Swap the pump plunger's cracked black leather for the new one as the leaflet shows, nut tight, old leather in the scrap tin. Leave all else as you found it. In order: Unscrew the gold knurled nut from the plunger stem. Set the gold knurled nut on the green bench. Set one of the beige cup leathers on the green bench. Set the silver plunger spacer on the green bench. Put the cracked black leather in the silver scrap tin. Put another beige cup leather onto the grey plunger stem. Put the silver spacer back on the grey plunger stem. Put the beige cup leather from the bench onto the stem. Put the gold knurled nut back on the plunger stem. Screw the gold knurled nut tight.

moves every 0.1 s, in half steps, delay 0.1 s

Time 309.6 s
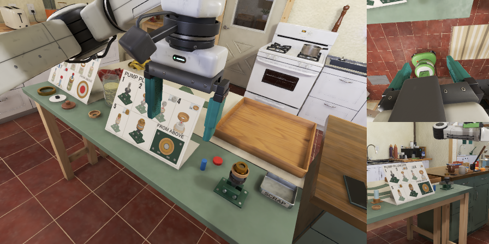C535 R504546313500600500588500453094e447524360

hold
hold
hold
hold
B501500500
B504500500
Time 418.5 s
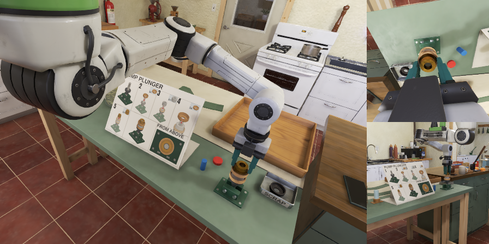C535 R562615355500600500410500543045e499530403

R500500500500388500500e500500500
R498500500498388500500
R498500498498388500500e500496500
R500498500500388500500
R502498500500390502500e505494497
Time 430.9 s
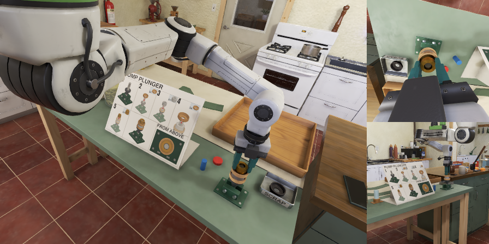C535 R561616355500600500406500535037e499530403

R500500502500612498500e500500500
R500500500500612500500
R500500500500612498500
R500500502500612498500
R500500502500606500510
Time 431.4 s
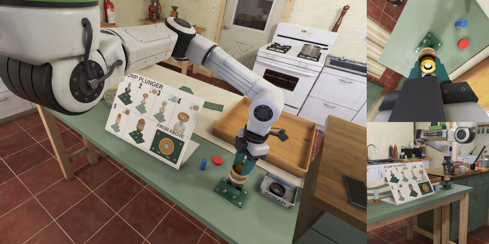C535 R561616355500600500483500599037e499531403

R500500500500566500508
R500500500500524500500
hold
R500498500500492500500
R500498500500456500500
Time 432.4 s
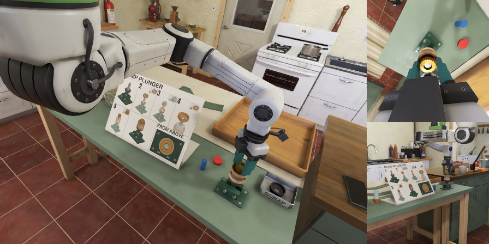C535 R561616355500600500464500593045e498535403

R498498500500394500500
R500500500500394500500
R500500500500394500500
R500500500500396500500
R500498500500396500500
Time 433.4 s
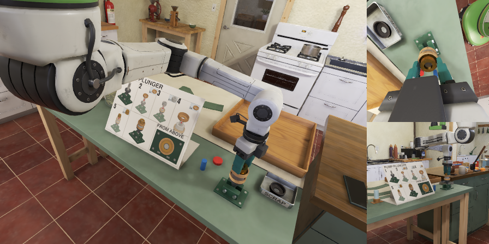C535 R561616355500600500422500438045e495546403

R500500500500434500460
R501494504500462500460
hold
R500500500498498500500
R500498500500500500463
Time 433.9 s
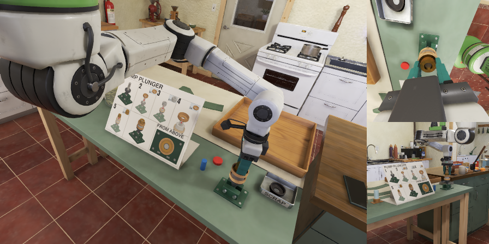C535 R561616355500600500471500404037e499532403

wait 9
R500496500
hold
hold
R500496500500540500500
R500496500500580500500
R500496500500596500500
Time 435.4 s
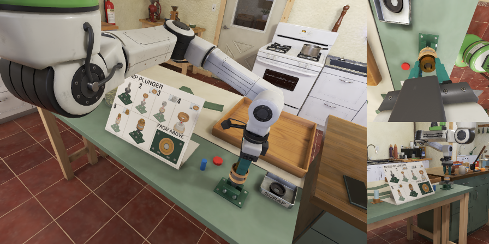C535 R561616355500600500460500408037e499533403

R502496500500598500500
R502496500500600500500
R502496500500598498500
R502496500500598498500
R502496500500598498500
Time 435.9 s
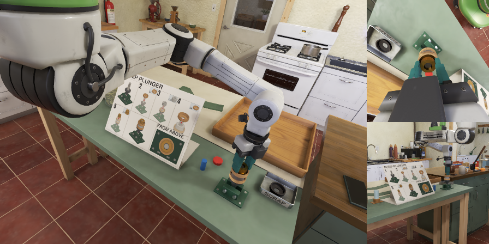C535 R561616355500600500403500475037e498535403

R502496500500598498500
R502496500500598498500
R502496500500586498500
R502496500500574498500
R500496500500568498500
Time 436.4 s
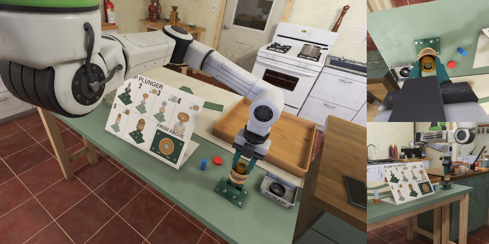C535 R561616355499600500419500559037e498536403

R500498500500564498500
R500498500500542500500
hold
hold
hold
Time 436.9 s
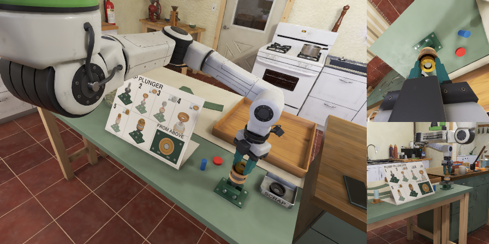C535 R562616355500600500450500586037e498536403

R498498500500504500513
hold
hold
hold
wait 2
R500490500500500500540
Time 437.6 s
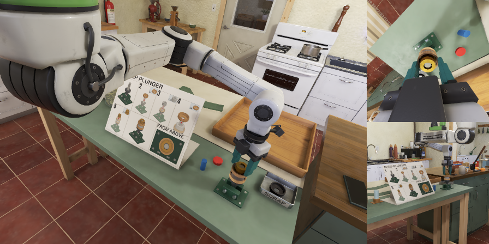C535 R561616355500600500451500587050e498536403

R500472500500500500540
R498446500500500500535
R494418497
R485404493e490390496
R473402491500500500500e483384495
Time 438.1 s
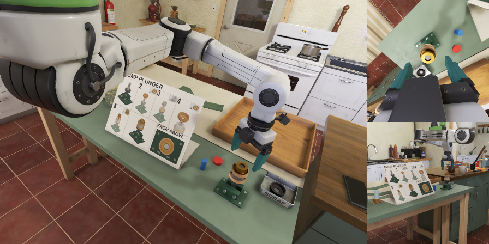C535 R561602355500600500451500587090e496531404

R465416488e472422499
R467438489
R477462492
R487482496
R496494499
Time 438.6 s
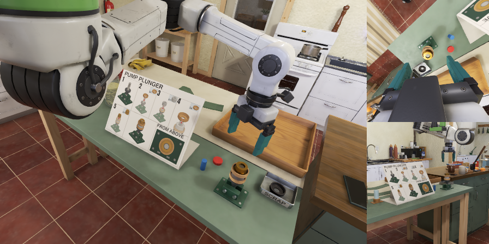C535 R553585352500600500451500587094e491511404

hold
hold
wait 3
R498502500
hold
hold
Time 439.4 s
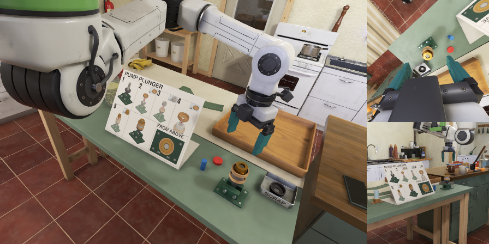C535 R553585352500600500451500587094e490511404

hold
hold
hold
hold
hold
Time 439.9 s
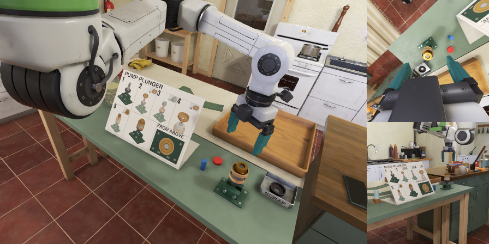C535 R553585352500600500451500587094e490511404

hold
hold
hold
hold
hold
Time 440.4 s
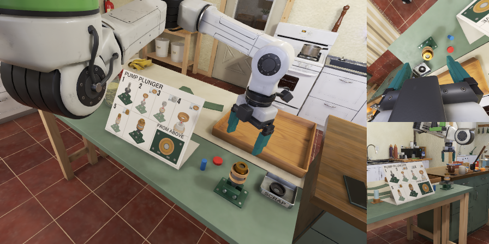C535 R553585352500600500451500587094e490511404

done
